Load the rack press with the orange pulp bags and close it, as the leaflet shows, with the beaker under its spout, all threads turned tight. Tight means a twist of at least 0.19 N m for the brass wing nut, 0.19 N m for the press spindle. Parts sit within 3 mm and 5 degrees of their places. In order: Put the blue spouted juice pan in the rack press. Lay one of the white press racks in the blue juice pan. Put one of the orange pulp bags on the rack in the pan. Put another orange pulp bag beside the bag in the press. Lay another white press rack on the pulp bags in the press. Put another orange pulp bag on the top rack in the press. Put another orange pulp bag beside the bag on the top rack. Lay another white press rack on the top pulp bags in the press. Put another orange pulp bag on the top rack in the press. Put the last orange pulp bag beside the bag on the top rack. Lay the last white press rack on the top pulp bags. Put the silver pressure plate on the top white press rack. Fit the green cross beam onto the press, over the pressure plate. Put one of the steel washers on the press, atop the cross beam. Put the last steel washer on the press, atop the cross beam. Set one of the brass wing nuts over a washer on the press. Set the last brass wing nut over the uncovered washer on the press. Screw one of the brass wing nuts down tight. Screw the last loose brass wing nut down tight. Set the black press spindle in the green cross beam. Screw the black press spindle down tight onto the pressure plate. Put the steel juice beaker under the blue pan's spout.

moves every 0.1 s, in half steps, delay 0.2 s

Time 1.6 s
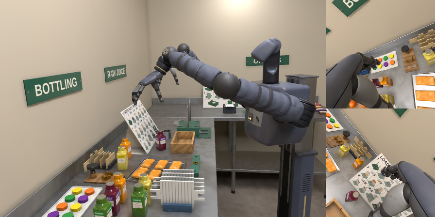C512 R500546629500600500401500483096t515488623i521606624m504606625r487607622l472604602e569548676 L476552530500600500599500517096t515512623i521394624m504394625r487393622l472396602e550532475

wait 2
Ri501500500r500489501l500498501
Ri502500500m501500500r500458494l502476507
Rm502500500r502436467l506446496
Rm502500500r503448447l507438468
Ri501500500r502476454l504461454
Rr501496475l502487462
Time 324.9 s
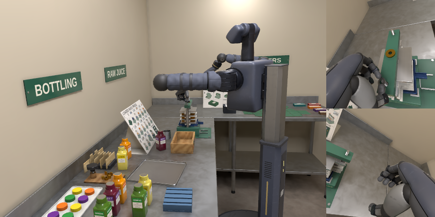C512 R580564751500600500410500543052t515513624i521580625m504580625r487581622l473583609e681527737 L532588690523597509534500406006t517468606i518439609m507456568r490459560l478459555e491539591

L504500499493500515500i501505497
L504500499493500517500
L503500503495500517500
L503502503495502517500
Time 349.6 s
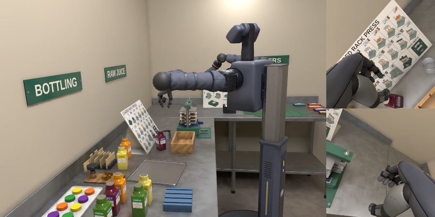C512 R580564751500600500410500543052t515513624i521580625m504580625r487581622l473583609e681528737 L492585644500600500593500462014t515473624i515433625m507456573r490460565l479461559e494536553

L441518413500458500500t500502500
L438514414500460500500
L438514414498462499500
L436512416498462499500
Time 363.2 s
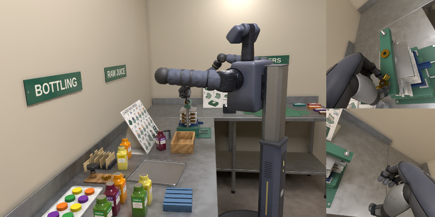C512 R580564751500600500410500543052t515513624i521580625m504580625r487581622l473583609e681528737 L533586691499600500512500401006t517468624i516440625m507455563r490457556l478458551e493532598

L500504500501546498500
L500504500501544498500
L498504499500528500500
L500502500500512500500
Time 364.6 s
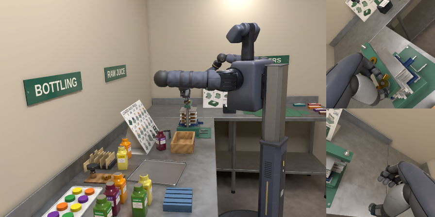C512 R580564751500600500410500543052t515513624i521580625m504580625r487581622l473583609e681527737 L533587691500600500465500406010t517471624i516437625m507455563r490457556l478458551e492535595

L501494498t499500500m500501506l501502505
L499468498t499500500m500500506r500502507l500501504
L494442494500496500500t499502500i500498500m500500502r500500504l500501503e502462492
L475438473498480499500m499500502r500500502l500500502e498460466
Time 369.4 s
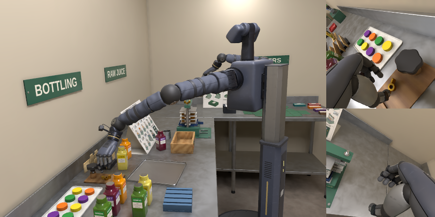C512 R580564751500600500410500543052t515513624i521580625m504580625r487581622l473583609e681527737 L419634535500600500549500587017t515475624i515431625m506456574r490460566l479461560e501548537

L500516500500472500500
L501520502501468498500
L502520501501468498500
L502526499500470500500
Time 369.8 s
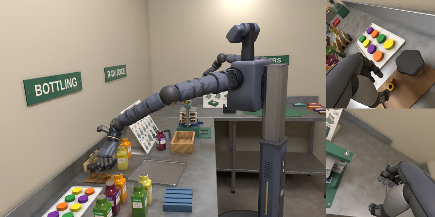C512 R580564751500600500410500543052t515513624i521580625m504580625r487581622l473583609e681527737 L419636535500600500537500593017t515475624i515431625m506456574r490460566l479461560e499551543

L501532498500476500500
L500534500500486500500
L500532500
L500518500
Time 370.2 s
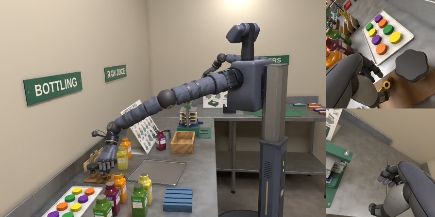C512 R580564751500600500410500543052t515513624i521580625m504580625r487581622l473583609e681527737 L419642535500600500518500598017t515475624i515431625m506456574r490460566l479461560e496558553

hold
hold
L500504500t500497500i500503500
Lt500496500i500504500
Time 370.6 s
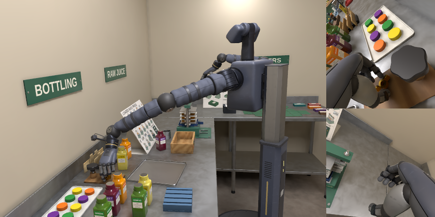C512 R580564751500600500410500543052t515513624i521580625m504580625r487581622l473583609e681527737 L419645535500600500517500598017t515475624i515431625m506456574r490460566l479461560e496560554

hold
Lt500496500i500505500
Li500505500
Lt500497500i500506500
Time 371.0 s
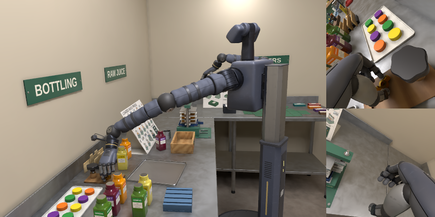C512 R580564751500600500410500543052t515513624i521580625m504580625r487581622l473583609e681527737 L419645534500600500517500598013t515472624i515433626m506456574r490460566l479461560e496560554

Lt499497500i500506499
Lt500497500i501507499
Lt500497500i501507499
Lt500499500i500504499
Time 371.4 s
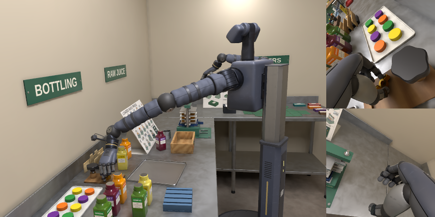C512 R580564751500600500410500543052t515513624i521580625m504580625r487581622l473583609e681527737 L419645534500600500517500598007t515469624i515436626m506456574r490460566l479461560e496560554

Lt501495498i501508497m500500499r500500498l500500499
Lt501490497i502511496m500500497r500500497l501500497
Lt501489497i502511497
Lm500500497r500500497
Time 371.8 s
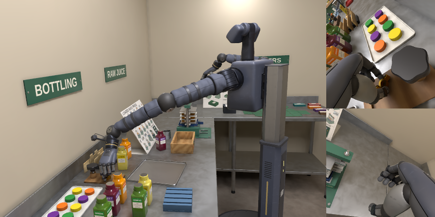C512 R580564751500600500410500543052t515513624i521580625m504580625r487581622l473583609e681527737 L419645534500600500517500598006t515468624i515438625m506456574r490460566l479461559e496560554

Lm500500497r500500497l501500497
Lm500500497
Lm500500497r500500497
Lm500500497r500500497l500500498
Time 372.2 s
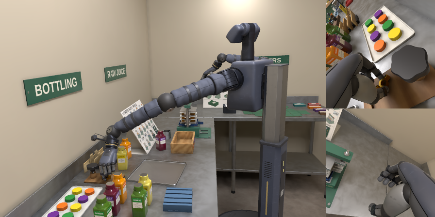C512 R580564751500600500410500543052t515513624i521580625m504580625r487581622l473583609e681527737 L420645535500600500517500598005t515468624i516439625m506456570r490460562l480461556e496560554

hold
L499500502m500500497r500499498l500499498
L499490502
L499472502500502500500m500500497r499499498l500499499e498468480
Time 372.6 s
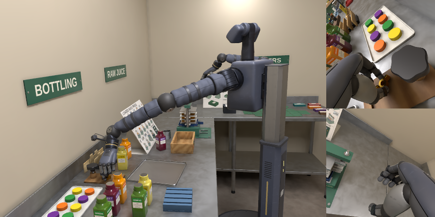C512 R580564751500600500410500543052t515513624i521580625m504580625r487581622l473583609e681527737 L420645535500600500517500598005t515468624i516439625m506456566r491460559l479461553e496560554

L501440502500506500500
L506414508499514502500
L511402524501524504500t502490497m500499499r500498499l500499499
L517404541503530505500
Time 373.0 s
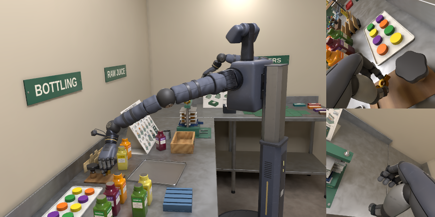C512 R579564751500600500410500543052t515513624i521580625m504580625r487581622l473583609e681527737 L420633536499600500523501597005t515468624i516439625m506456563r490460557l479460552e497550545

L520410556503532503500
L523418568501534502500
L527428575501534502500
L530436580503534503500
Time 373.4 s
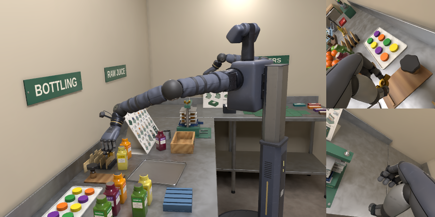C512 R580563751500600500410500543052t515513624i521580625m504580625r487581622l473583609e681527737 L423616545497600501542500591006t516467624i516439625m506455563r490458556l478459551e503542534

L533442583505532504500
L534448586503532503500
L537458591503532503500
L538464595503532503500
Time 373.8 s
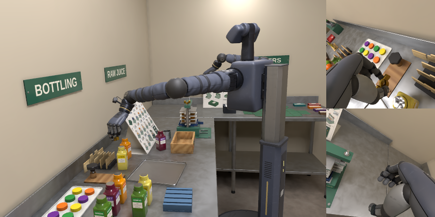C512 R580564751500600500410500543052t515513624i521580625m504580625r487581622l473583609e681527737 L431601565494600505565500576006t516467624i516439626m506455563r490458556l478459551e508539526

L540470596504532501500e495490509
L542476596506534502500e492488512
L544482595506534502500e491490516
L544484597506534502500e485494523
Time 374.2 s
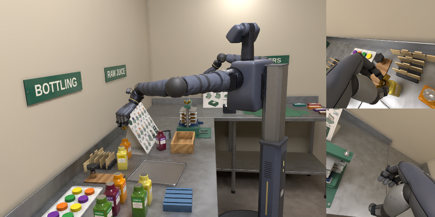C512 R580563751500600500410500543052t515513624i521580625m504580625r487581622l473583609e681527737 L439594586493599509581500558006t516467624i516439626m506455563r490458556l478459551e507538528

L544484597504532501500e481494528
L546488598504532501500e481490530
L546490596506532502500
L547490594506534502500
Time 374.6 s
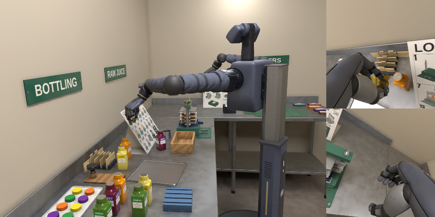C512 R580564751500600500410500543052t515513624i521580625m504580625r487581622l473583609e681527737 L448591604494599513592500539006t516467624i516439626m506455563r490458556l478459551e504537532

L549488594506534500500
L549488594506534500500
L551488593506532500500e479486548
L551488593504532499500
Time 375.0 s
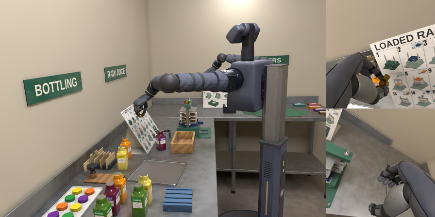C512 R580564751500600500410500543052t515513624i521580625m504580625r487581622l473583609e681527737 L460589627498598518599500512006t516467624i516439626m506455563r490458556l478459551e499535541

L554486592504534499500
L556486590506532500500
L557486588506532500500
L557486588504532499500e485484556
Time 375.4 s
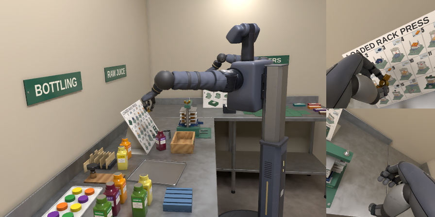C512 R580564751500600500410500543052t515513624i521580625m504580625r487581622l473583609e681528737 L472586647503598521599500488006t516467624i516439626m506455563r490458556l478459551e494532553

L557486588505532497500
L559486589505532497500
L561488588505534497500
L561488588507534498500e495492565
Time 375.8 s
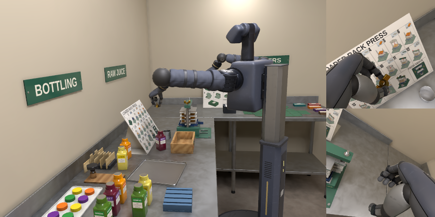C512 R580564751500600500410500543052t515513624i521580625m504580625r487581622l473583609e681527737 L483583664508597523595499467006t516467624i516439626m506455563r490458556l478459551e492530562

L562490586507532498500e498492568
L562492586505532497500e500496569
L562494586505532497500e503500572
L561494588505532497500e506502571
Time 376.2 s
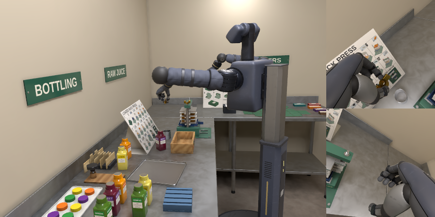C512 R580564751500600500410500543052t515513624i521580625m504580625r487581622l473583609e681527737 L496581683516596523584500445006t516467624i516439626m506455563r490458556l478459551e491529577

L564498586503532497500e510506576
L564500584503530497500e514510577
L564498586505530497500e518508577
L564500586506532495500e523510576
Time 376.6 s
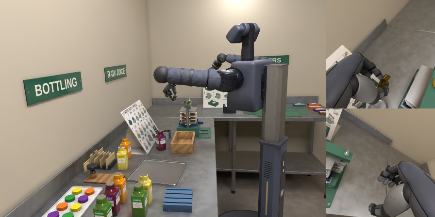C512 R580564751500600500410500543052t515513624i521580625m504580625r487581622l473583609e681527737 L512581704524595520566499425006t516467624i516439626m506455563r490458556l478459551e493530598

L564504586504532495500e529514582
L564504586503530497500t500490497r499499499l500499500
L566504587503530497500
L562506579503528497500
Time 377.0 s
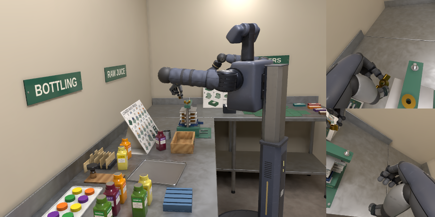C512 R580563751500600500410500543052t515513624i521580625m504580625r487581622l473583609e681527737 L526581723531594516546499411006t516467624i516439626m506455563r490458556l478459551e500533615

L537502549503518497500
L512500514
hold
hold
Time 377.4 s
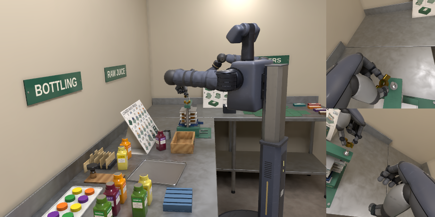C512 R580564752500600500410500543052t515513624i521580625m504580625r487581622l473583609e681527737 L535582734535593512534499406006t515467624i516439626m506455563r489457556l478458551e506537626

hold
hold
L507502504499500502500
L513504504499500504500
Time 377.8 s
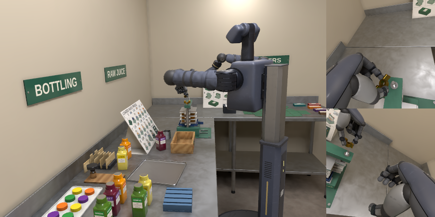C512 R580564751500600500410500543052t515513624i521580625m504580625r487581622l473583609e681527737 L535582733535593513534500406006t515467624i516439626m506455563r489457556l478458551e506537626

L516504503498500506500
L516504503
L513504504499500502500e507494511
L510506503e505496506
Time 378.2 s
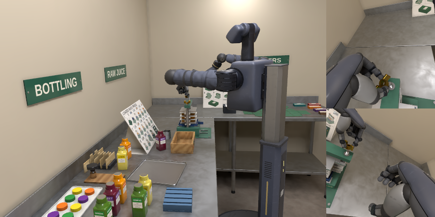C512 R580564751500600500410500543052t515513624i521580625m504580625r487581622l473583609e681527737 L538583734533594512534500406006t515467624i516439626m506455563r489457556l478458551e507536628

L506504502e502496501
L504502501499500502500
L503500503498500506500
L505500504496500511500
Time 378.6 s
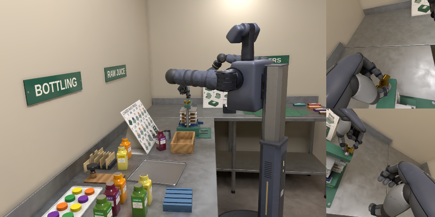C512 R580564751500600500410500543052t515513624i521580625m504580625r487581622l473583609e681527737 L539584735532594511534500406006t515467624i516439626m506455563r489457556l478458551e508535628

L508500502492500519500
L508500502491500524500
L508500502490500526500
L508500502492500527500
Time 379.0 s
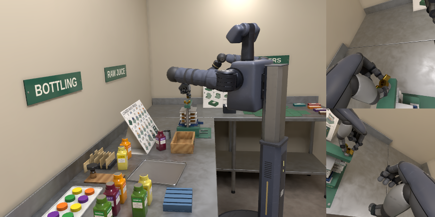C512 R580564751500600500410500543052t515513624i521580625m504580625r487581622l473583609e681527737 L540584735522597508534500406006t515468624i516439625m506455563r489457556l478458551e510533631

L506502502492500525500
L506502502492500520500e521502521
L502502501494500513500
L500502500
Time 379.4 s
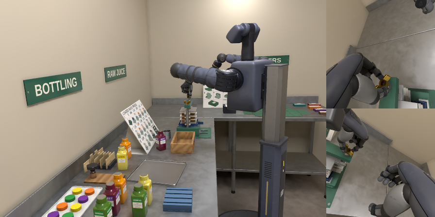C512 R580563751500600500410500543052t515513624i521580625m504580625r487581622l473583609e681527737 L541584735502600501534500406006t515468624i516439625m506455563r489457556l478458551e517528637

hold
hold
L500506500
L500512500e496520499
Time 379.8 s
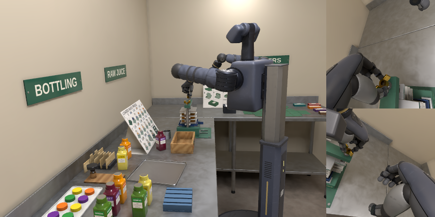C512 R580564751500600500410500543052t515513624i521580625m504580625r487581622l473583609e681527737 L541585735500600500534500406006t515468624i516439625m506455563r489457556l478458551e517529638

L500512500t502489497i501509497e496530501
L500508500500504500500e495524496
L500504500500520500500e488534490
L500504500500536500500
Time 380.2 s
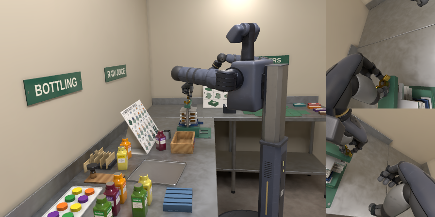C512 R580564751500600500410500543052t515513624i521580625m504580625r487581622l473583609e681527737 L541586735500600500533500406006t515468624i516439625m506455563r489457556l478458551e516533638

L499504502500546500500
L500504500500548500500
L500504500501548498500
L500504500501548498500
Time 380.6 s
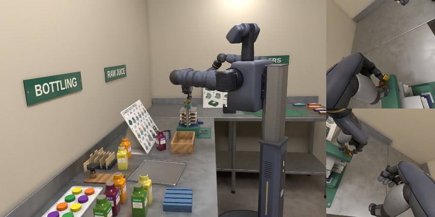C512 R580563751500600500410500543052t515513624i521580625m504580625r487581622l473583609e681528737 L541586735499600500507500400006t516468624i515439625m507455563r489457556l478458551e514538636

L500504500500548500500
L500504500500544500500
L502504501500528500500
hold
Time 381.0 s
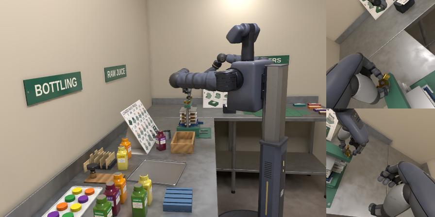C512 R580564751500600500410500543052t515513624i521580625m504580625r487581622l473583609e681528737 L541586735500600500473500404006t517468624i515439625m507455563r489457556l478458551e513542635

hold
Lt499490497
Lt499492498i501507498
Lt500497499i501502499
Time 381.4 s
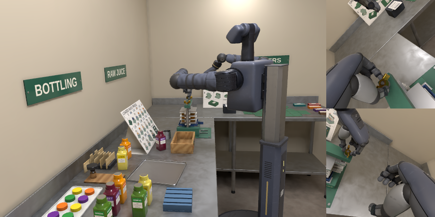C512 R580564751500600500410500543052t515513624i521580625m504580625r487581622l473583609e681528737 L541586735500600500466500406006t517468624i515439625m507455563r489457556l478458551e514544636

Lt500501500i500499500
Lt501502500i500498500
L500504500t500503500i499497500
Lt500504500i499496500
